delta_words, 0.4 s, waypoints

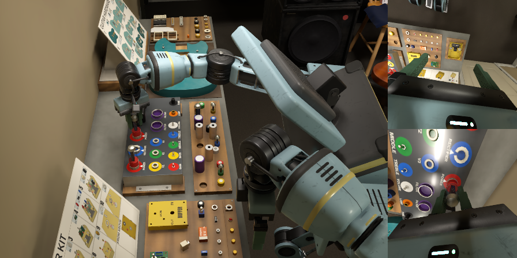R -230 964 1099, 0 100 0, -85 0 -53, 28. L 115 720 510, 0 100 0, -5 0 -100, 110. Base. Camera 1081, -1 67 74, 100 2 0

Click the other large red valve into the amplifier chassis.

R down 3 tipaway 0 open 10 L left 2 away 1 tipaway 0 B500500500
